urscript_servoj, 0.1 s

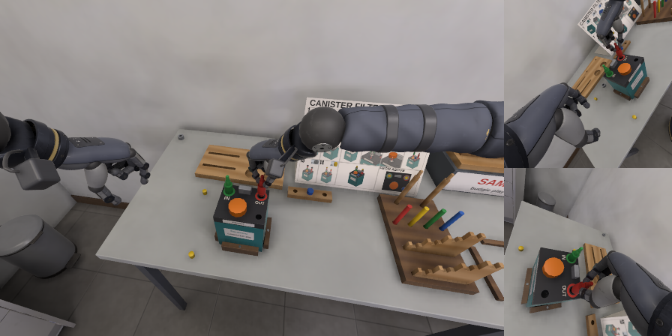R joints 100 45 -101 121 70 -52 40, 480 -67 215, 1 1 -100, 72 70 1, 2, tips 15 34 124, 16 57 126, 7 45 63, -10 42 56, -22 42 51. L joints 64 67 -43 132 85 -79 21, 420 200 292, 0 0 -100, -76 65 0, 28, tips 15 -17 124, 15 -77 125, 7 -44 74, -10 -40 66, -21 -39 59. Torso joints 770. Base. Head -6 46. Camera 131 -8 623, 69 -7 -72, -10 -99 0
servoj([1.7375, 0.7832, -1.7691, 2.1075, 1.2210, -0.9013, 0.7063]) # right
rq_move(250) # right
set_thumb([0.015, 0.034, 0.124]) # right
set_index([0.016, 0.057, 0.126]) # right
set_middle([0.007, 0.045, 0.063]) # right
set_ring([-0.010, 0.042, 0.056]) # right
set_little([-0.022, 0.042, 0.051]) # right
servoj([1.1208, 1.1666, -0.7539, 2.3110, 1.4765, -1.3791, 0.3706]) # left
rq_move(180) # left
set_thumb([0.015, -0.017, 0.124]) # left
set_index([0.015, -0.077, 0.125]) # left
set_middle([0.007, -0.044, 0.074]) # left
set_ring([-0.010, -0.040, 0.066]) # left
set_little([-0.021, -0.039, 0.059]) # left
set_torso([0.770])
set_base([0.000, 0.000, 0.0000])
set_head([-0.1002, 0.7988])

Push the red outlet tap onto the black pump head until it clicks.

servoj([1.7245, 0.7812, -1.7736, 2.1055, 1.2035, -0.8952, 0.7121]) # right
rq_move(255) # right
set_thumb([0.016, 0.048, 0.120]) # right
set_index([0.018, 0.042, 0.120]) # right
set_ring([-0.010, 0.042, 0.057]) # right
set_little([-0.022, 0.042, 0.050]) # right
set_middle([0.007, -0.044, 0.073]) # left
set_head([-0.1029, 0.7984])
